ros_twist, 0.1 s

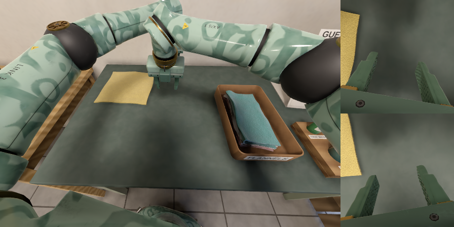R 555 124 942, 26 5 -96, 18 -98 -1, 57. L 727 156 943, 33 7 -94, 19 -98 0, 57. Base. Head 14 52. Camera 194 19 1243, 60 15 -78, 25 -97 0

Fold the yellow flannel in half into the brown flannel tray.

right_twist: {linear: {x: 0.000, y: 0.000, z: 0.000}, angular: {x: 0.00, y: 0.00, z: 0.00}}
right_gripper: {position: 0.057}
left_twist: {linear: {x: 0.000, y: 0.000, z: 0.000}, angular: {x: 0.00, y: 0.00, z: 0.00}}
left_gripper: {position: 0.057}
cmd_vel: {linear: {x: -0.015, y: 0.268}, angular: {z: 0.01}}
head: {pan: 0.00, tilt: 0.00}
